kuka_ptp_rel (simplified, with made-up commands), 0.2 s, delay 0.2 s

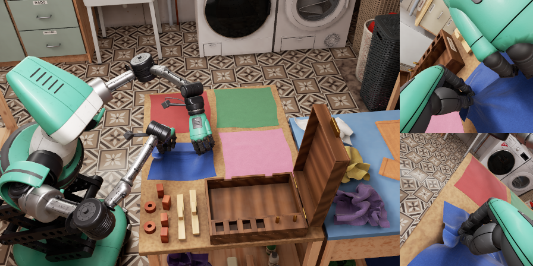R joints 126 25 -81 96 120 -70 -31, 484 79 57, 1 1 -100, -22 98 1, 0, tips 12 41 123, 21 49 125, 3 51 126, -12 47 122, -28 49 109. L joints 130 46 -88 91 113 -66 -36, 626 101 57, 17 4 -98, -21 98 0, 0, tips 16 -48 125, 23 -58 128, 5 -45 123, -12 -47 122, -28 -49 110. Torso joints 55. Base. Camera 852 -935 1171, -15 70 -70, 98 17 -4

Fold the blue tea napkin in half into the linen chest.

R: PTP_REL {A1 0.37, A2 -0.21, A3 0.41, A4 -0.43, A5 0.30, A6 -0.55, A7 0.12}
L: PTP_REL {A1 0.37, A2 -0.22, A3 0.36, A4 -0.40, A5 0.21, A6 -0.62, A7 0.08}
